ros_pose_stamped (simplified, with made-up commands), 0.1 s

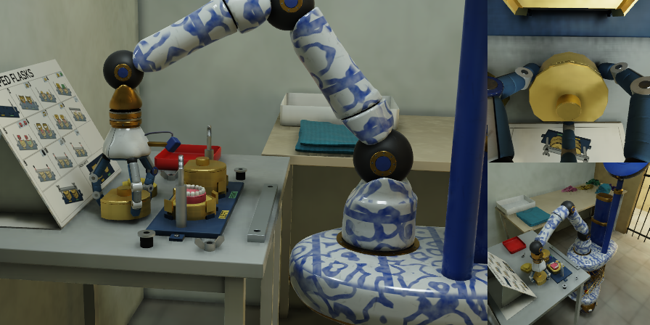R 542 47 28, -1 0 -100, 53 85 -1, 80, tips 0 -48 146, 41 24 146, -42 24 146. Base. Camera 222 1305 420, 8 -97 -24, -100 -8 2
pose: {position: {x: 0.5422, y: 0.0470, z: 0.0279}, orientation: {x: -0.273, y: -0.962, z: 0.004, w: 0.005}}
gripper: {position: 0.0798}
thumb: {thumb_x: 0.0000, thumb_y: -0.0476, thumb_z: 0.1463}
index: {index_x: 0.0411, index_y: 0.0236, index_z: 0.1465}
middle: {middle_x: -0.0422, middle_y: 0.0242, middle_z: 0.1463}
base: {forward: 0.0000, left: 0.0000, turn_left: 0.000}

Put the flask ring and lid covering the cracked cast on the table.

pose: {position: {x: 0.5424, y: 0.0470, z: 0.0216}, orientation: {x: -0.269, y: -0.963, z: 0.003, w: 0.001}}
gripper: {position: 0.0651}
thumb: {thumb_x: 0.0000, thumb_y: -0.0232, thumb_z: 0.1406}
index: {index_x: 0.0089, index_y: 0.0050, index_z: 0.1355}
middle: {middle_x: -0.0110, middle_y: 0.0065, middle_z: 0.1363}
base: {forward: 0.0001, left: 0.0000, turn_left: 0.000}
